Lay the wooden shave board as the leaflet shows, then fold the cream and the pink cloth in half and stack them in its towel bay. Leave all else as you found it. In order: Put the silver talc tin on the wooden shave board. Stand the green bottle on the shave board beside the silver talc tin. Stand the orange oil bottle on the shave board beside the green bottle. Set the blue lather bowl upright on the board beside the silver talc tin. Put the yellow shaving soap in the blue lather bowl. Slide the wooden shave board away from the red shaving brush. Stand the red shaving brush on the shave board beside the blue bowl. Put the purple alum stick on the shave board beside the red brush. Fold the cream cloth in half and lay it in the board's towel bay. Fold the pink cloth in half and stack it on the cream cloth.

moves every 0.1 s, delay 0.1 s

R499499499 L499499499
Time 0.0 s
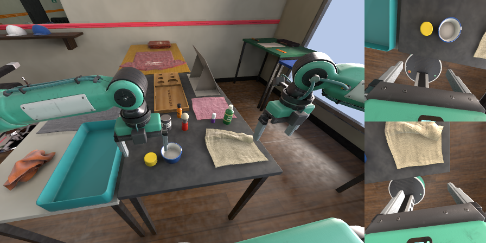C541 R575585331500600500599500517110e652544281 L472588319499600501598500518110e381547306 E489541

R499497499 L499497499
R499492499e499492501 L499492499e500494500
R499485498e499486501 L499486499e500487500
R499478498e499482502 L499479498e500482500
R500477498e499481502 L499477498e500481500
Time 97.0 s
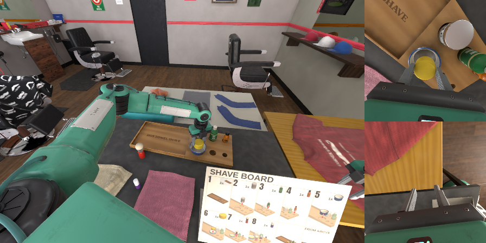C541 R661642309500600500493500400045e654548222 L524651381500600500594500534053e437567361 E527541

hold
hold
L498499500
hold
L498499499
hold
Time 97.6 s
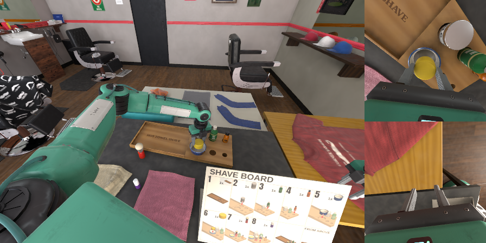C541 R661642309500600500493500400045e654548223 L524651381500600500594500534053e437567361 E527541

hold
hold
L498501500
L498504500
L498505500
L499504500
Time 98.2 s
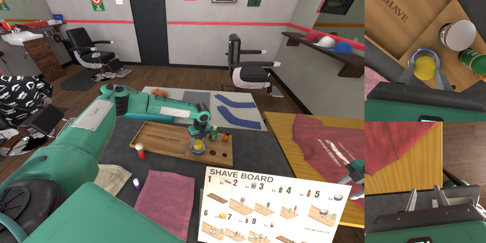C541 R661642309500600500493500400045e654548223 L523653382500600500594500534053e436568361 E527541

L499504500
L499505499
L499505499
L499504499
L499504499
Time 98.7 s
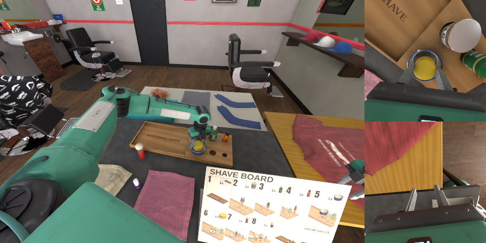C541 R661642309500600500493500400045e654548223 L523656382500600500594500534053e437570361 E527541

L499505500
L499505500
L499504499
L499504499
L499504499
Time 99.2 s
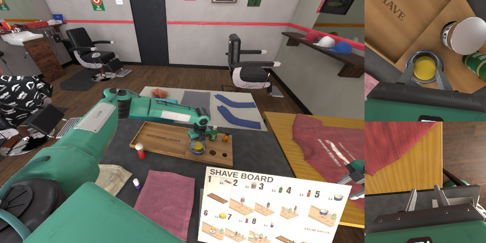C541 R661642309500600500493500400045e654548223 L523659382500600500594500534053e438572361 E527541

L498504499
L498505499
L499505500
L499504500
hold
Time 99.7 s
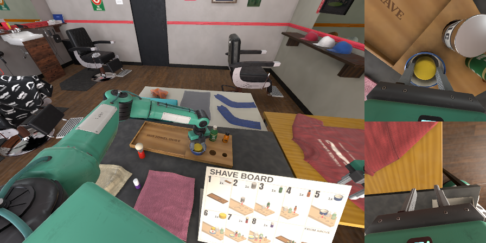C541 R661642309500600500493500400045e654548223 L523662382500600500594500534053e438573361 E527541

L499499499
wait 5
L499499500500500500510
L499499500500500500503
hold
hold
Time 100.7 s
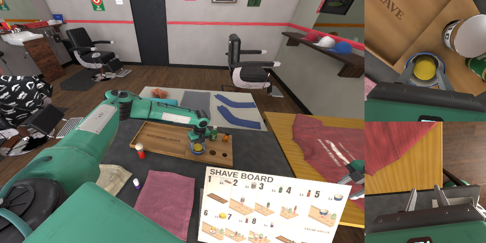C541 R661642309500600500493500400045e654548223 L523661382500600500594500534056e438573361 E527541

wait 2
L499497499
L499494499
L499489500
L498484500
L498476500500498500500
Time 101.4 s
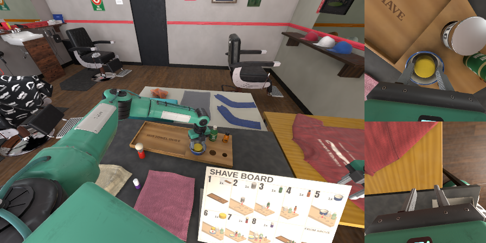C541 R661642309500600500493500400045e654548223 L523657382500600500594500534056e437571361 E527541

L497470502500494500500
L491476507500489500500
L486488511500485500500e493494500
L483496514500483500500e491497499
L484499515500482500500e493499499
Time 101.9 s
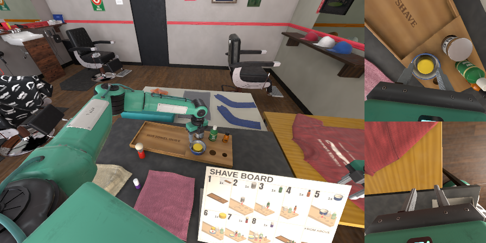C541 R661642309500600500493500400045e654548223 L518648387500600500584500554056e432567361 E527541

L483501514500482500500
L483501514500482500500
L484502514500482500500
L484504514500483500500
L484506514500483500500
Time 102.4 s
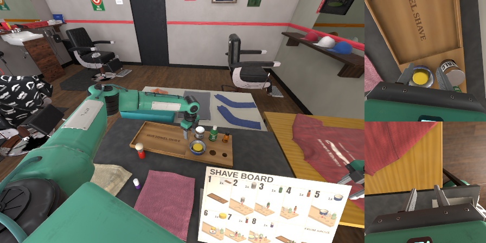C541 R661642309500600500493500400045e654548223 L510649395500600500561500579056e427568360 E527541

L484507513501483500500
L485509513501482500500
L487511511500482500540e501504500
L491514508500484500540
L494516505501487500540
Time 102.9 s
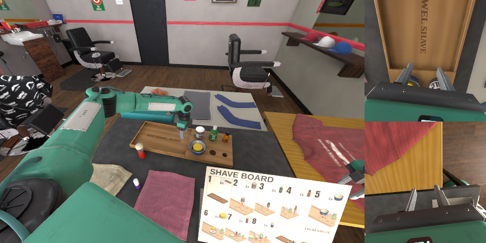C541 R661642309500600500493500400045e654548222 L503655402500600500532500595082e425570359 E527541

L496518502500492500528
L498518499
L501514499
L503511498
L505510498
